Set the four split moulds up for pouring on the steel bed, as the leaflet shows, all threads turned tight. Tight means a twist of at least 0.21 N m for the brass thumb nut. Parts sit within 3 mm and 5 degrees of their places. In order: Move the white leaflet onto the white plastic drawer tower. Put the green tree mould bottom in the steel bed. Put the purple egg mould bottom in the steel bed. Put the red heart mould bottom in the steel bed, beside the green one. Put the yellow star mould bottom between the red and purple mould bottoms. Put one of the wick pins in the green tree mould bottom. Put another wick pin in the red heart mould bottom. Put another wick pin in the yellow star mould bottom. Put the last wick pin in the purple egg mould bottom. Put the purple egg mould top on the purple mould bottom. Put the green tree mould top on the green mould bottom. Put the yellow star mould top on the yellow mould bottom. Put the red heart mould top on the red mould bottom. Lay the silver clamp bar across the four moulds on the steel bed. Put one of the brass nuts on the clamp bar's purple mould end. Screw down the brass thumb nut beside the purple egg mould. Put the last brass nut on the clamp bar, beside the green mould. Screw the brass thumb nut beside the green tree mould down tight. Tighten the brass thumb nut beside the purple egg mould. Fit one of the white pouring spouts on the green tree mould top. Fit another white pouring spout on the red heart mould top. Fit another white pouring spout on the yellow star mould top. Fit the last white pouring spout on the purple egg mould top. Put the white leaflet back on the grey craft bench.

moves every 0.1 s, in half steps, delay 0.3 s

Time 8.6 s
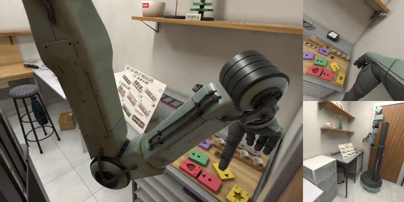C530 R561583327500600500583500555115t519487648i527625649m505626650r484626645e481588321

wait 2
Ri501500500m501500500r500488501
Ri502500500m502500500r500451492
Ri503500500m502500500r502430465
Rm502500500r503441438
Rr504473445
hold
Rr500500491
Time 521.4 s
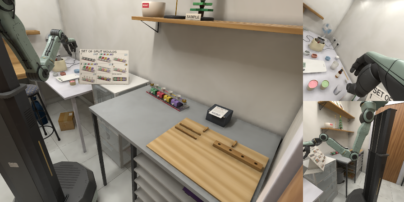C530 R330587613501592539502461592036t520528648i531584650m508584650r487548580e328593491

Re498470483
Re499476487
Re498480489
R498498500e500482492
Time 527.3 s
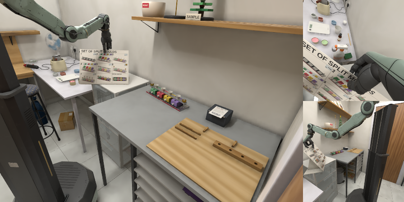C530 R402585616502594466496534594015t520537648i531573650m508570650r487548580e366541535

Rt500504500i500495500m500496500
Rt500499500i500497500m500499500
Rt501507498i499497499m500497498r500500499
Rt502517494i498494497m499493496r500500497
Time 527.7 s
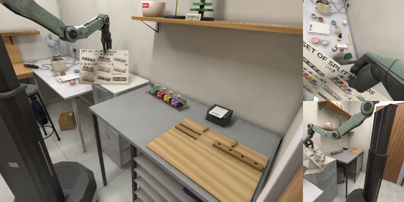C530 R402585616502594466496534594004t519542649i531566650m508564650r487548580e366541535

Rt503526489i497490494m499488493r500500496
R500496492i498490495r500500496
R501488478t503524490i498489495m499487493r500500496
R502482466t503523491r500500497
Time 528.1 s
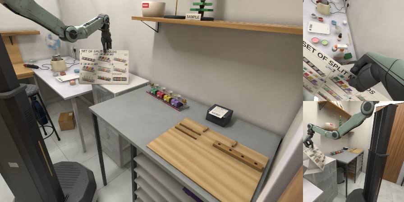C530 R402585616502594466495534594000t520545648i530562649m508562649r487548578e366541535

R500480463t502523491r500501497
R500480463r500501497
R502482464
R502484464r500501497
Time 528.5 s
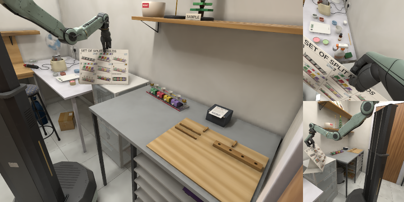C530 R403582611502594466496534594000t520546647i530563649m508562649r487548573e366544532

R502486464
R501476471
R499462485r500501498
R500462498
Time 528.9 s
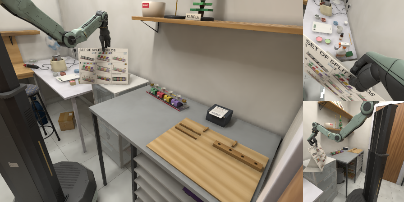C530 R403579603502594467496534594000t520546648i530563649m508561649r487550570e366548527

R500480502
hold
R500498500
hold
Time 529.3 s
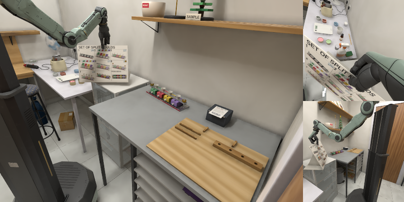C530 R403572600502594466496534594000t520546648i530563649m508561649r486551567e367548527

hold
R514498485500504500500
R532500467500510500500
R552500442500514500500
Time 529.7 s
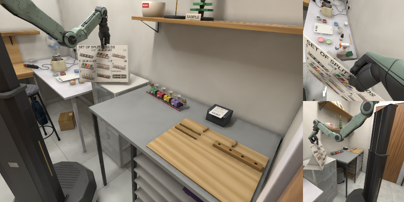C530 R403573600502594466496534594000t520546648i530563649m508561649r486551567e367548527

R569500426500518500500
R578502411498522501500
R582502406498524501500
R582504404498526500500
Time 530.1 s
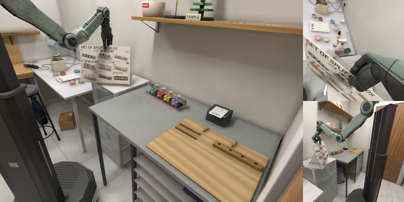C530 R412573591499594466503534594000t520545648i530563649m508561649r486551567e370550523

R580504402498526500500
R579502399498524500500
R578502397498524500500
R574502394498524500500
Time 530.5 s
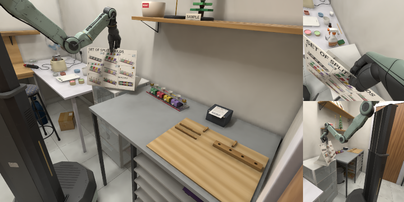C530 R429574570492594467521534592000t520545648i530563649m508561649r486551567e377553512

R570502393498524500500
R567502390499522498500
R561502389499522498500
R557502386500524500500
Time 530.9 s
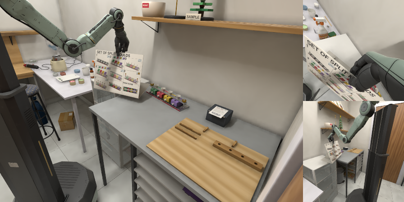C530 R446575547486594469537534586000t520545648i530563649m508561649r486551567e384555500

R556502384500524500500
R552502383498524500500t501524490i498489496m498489494r500501500
R550502382498524500500
R548502382498524500500
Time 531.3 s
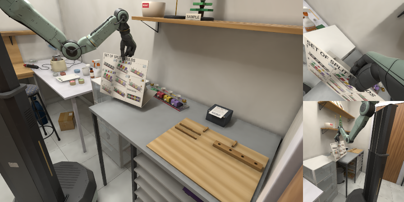C530 R459576523480594473552534578000t520545648i530563649m508561649r486551567e389556488

R544502383498524500500
R540500392498522500500
R532500407498518500500
R522500431498514500500
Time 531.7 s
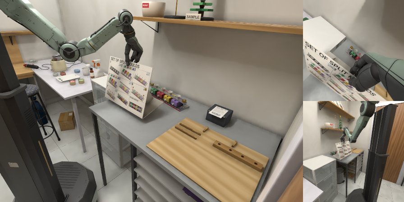C530 R470577497475594476566534567000t520545648i531562649m506561649r486552567e393555476

R514500456498510500500
R510498476499506498500
R505498487
R502498492
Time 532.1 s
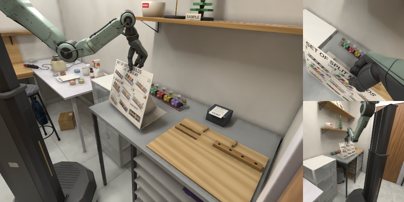C530 R476577478472594479574535558000t520545648i531562649m506561649r486552567e397553467

hold
Rt500524490m501490495
hold
hold
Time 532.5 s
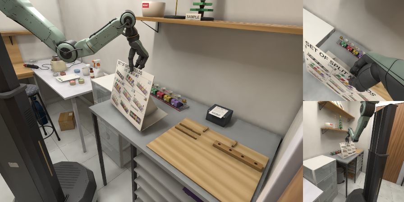C530 R478578475473594480575534556000t520545648i531562649m506561649r486552567e397553465

hold
R498512501
R498524500
R498526500500502502500
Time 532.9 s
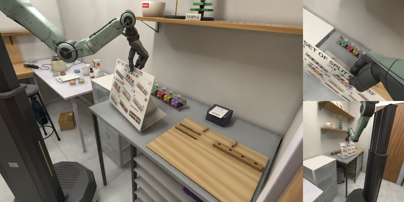C530 R478577475473594479575534556000t520545648i531562649m508561649r486552567e397553465

R502518500
R510512509500500500500
R519508515
R523508518
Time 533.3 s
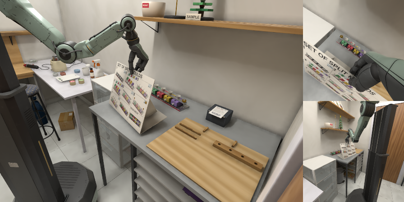C530 R478582475472594480575535556000t520545648i531562649m508561649r486552567e396554465

R523510518
R523510518
R523510518
R523510518
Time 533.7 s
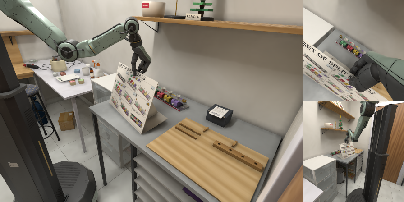C530 R482585478472594480575535556000t519545648i531562649m508562649r486552567e398552466

R521512517
R521514517
R519514517
R510508511
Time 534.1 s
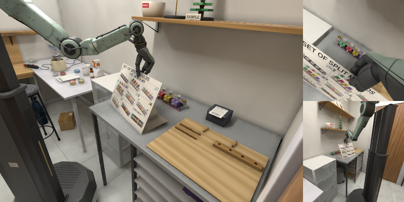C530 R487587482472594479575535556000t519545648i531562649m508562649r486552567e401549468

hold
hold
R500500498t500518493i498492496m499491495
Rt500506498i499497499m500497499
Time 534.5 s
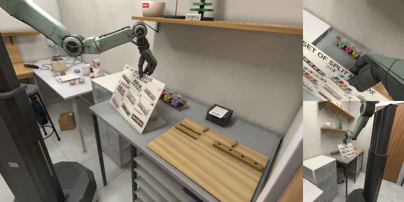C530 R490590485472594479575535556000t519546648i531562649m508562649r486552567e403546469

R500500500t500499500i500501500m500501500
hold
Ri500501500
Rt500499500i500501500m500501500
Rt500497500i500503500m500503500
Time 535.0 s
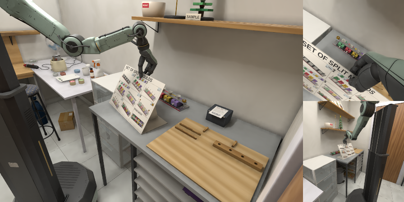C530 R490590485472594479575535556000t520544648i531563649m508563650r486552567e403546469

Rt500493500i500509500m500510500r500499503
Rt500490501i500512501m500513500r500499506
Rt500488501i500513501m500514500r500499506
Rt500488500i500512500m500512500r500499507
Rt500489500i500512500m500511500r500499506
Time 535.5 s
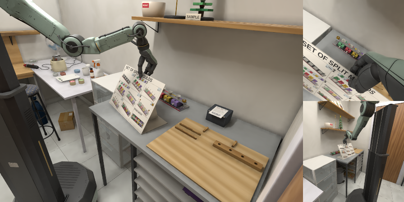C530 R490590485472594480575534556007t519540648i531567649m508567650r486552568e403546469

Rt500490500i500511500m500510500r500498505
Rt500494500
Rt500498500
hold
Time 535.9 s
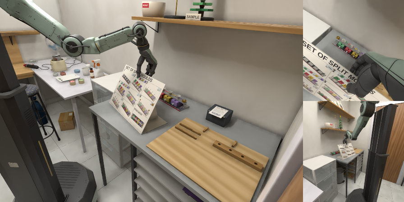C530 R490590485472594480575534556038t519526648i531583650m508584650r487550577e403546469

R500498500t500501500
R501492502
R507484506
R514472509
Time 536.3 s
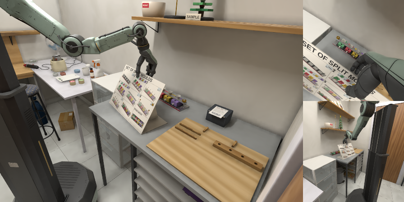C530 R490590485472594480575534556050t519521649i531590650m508591650r487548579e403546469

R516462512
R507462506502500499500
R497462495503500495500
R480460479507500489500
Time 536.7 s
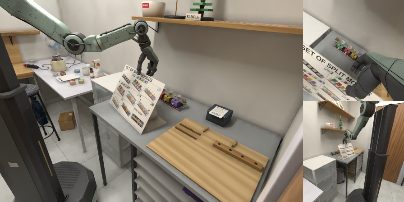C530 R493585486472594480575534556050t519522648i531590650m508591650r487548579e405544470

R470456468512500484500
R467460466514500483500
R470466468514500485500
R476476478511500488500
